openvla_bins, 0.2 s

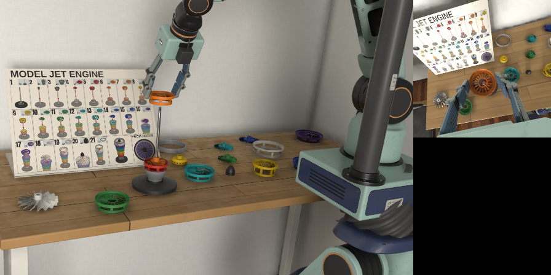R -114 -123 1265, -33 67 67, 87 -7 50, 70. Base. Camera 1300, 10 -95 -30

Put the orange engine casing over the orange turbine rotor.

124 158 137 128 128 128 112 128 128 128
